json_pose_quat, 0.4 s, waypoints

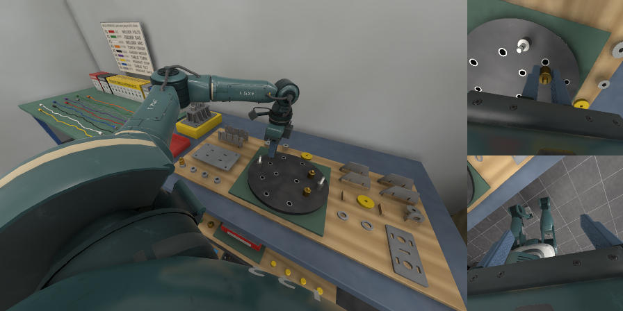R 303 -180 344, 0 0 -100, 0 -100 0, 110. L 480 305 90, -2 0 -100, 94 35 -2, 19. Base. Head 49 40. Camera 85 64 442, 50 58 -64, 76 -65 0
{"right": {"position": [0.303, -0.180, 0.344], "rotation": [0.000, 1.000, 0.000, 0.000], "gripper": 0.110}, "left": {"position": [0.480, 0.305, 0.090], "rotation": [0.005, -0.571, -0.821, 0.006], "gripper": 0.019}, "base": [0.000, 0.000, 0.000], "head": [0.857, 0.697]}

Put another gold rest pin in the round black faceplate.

{"left": {"position": [0.479, 0.306, 0.065], "rotation": [0.003, -0.571, -0.821, 0.005], "gripper": 0.010}}
